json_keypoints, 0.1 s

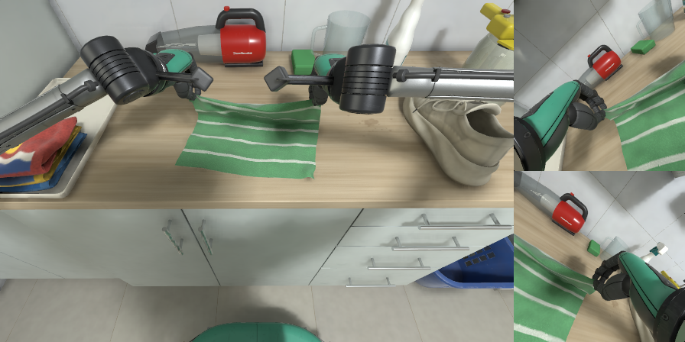R 546 -121 983, 33 -3 -94, 94 -6 33, 0, tips 17 46 122, 23 57 125, 6 55 124, -10 43 56, -22 42 51. L 580 138 974, 34 -5 -94, -93 14 -34, 0, tips 15 -44 122, 24 -55 125, 5 -54 124, -10 -43 56, -22 -42 51. Base. Head 0 46. Camera 131 0 1293, 60 0 -80, 0 -100 0
{"right": {"points": [506.4, -117.4, 1096.2, 536.9, -120.4, 979.8, 555.8, -121.6, 986.4], "thumb": [16.8, 45.6, 121.5], "index": [23.3, 57.3, 125.0], "middle": [5.7, 54.9, 123.6], "ring": [-10.0, 43.3, 55.7], "little": [-21.8, 41.8, 50.9]}, "left": {"points": [538.9, 144.7, 1086.5, 570.3, 139.5, 970.3, 588.9, 136.8, 977.2], "thumb": [15.2, -43.9, 122.0], "index": [23.6, -55.5, 124.8], "middle": [5.4, -54.1, 123.6], "ring": [-10.2, -43.0, 56.2], "little": [-21.9, -41.5, 51.2]}, "base": [0.0, 0.0, 0.000], "head": [0.001, 0.801]}

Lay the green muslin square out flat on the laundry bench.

{"right": {"points": [483.5, -114.1, 1086.3, 519.0, -117.4, 971.2, 537.5, -118.8, 978.7], "thumb": [17.5, 56.0, 117.2], "index": [21.8, 48.9, 121.9], "middle": [5.5, 49.7, 121.1], "ring": [-10.1, 43.6, 55.5], "little": [-21.3, 41.5, 51.4]}, "left": {"points": [519.0, 147.9, 1078.4, 555.4, 141.4, 963.8, 573.6, 138.5, 971.5], "thumb": [17.4, -55.7, 116.8], "index": [21.8, -48.2, 122.3], "middle": [5.8, -48.7, 121.2], "ring": [-10.7, -42.6, 55.7], "little": [-21.5, -41.5, 51.2]}}
